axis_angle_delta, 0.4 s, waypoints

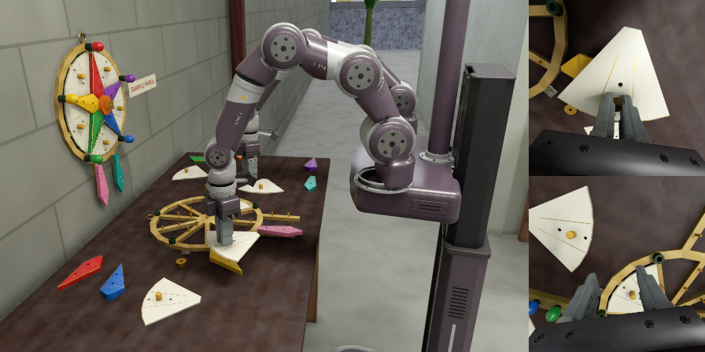R 515 -121 98, 1 0 -100, -63 77 -1, 55. L 418 300 101, 0 1 -100, -77 63 0, 13. Base. Camera 8 1145 642, 31 -87 -37, -94 -33 -2

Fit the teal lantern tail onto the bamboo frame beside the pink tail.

right position: -6.5 -8.6 0.0; rotation: 0.01 0.00 -1.00 48.7
left position: 7.4 -9.1 0.0; rotation: -0.01 0.00 1.00 41.9; gripper: 1.0
base: 0.0 0.0 0.0
